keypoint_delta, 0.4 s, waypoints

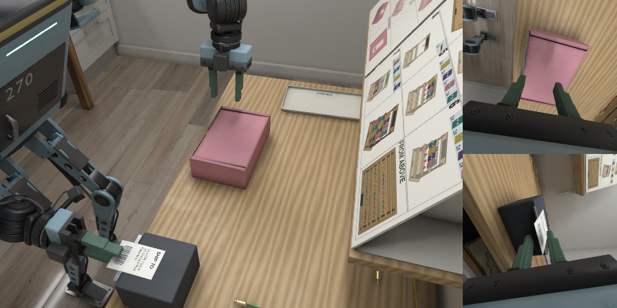R -233 607 378, 94 17 -30, 17 -98 -5, 26. L -29 522 770, -4 99 -13, 95 0 -32, 51. Base. Camera 682, -2 69 73, 100 3 0

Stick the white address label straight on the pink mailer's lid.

R499500500505475499497525502 L500500500 B500500500
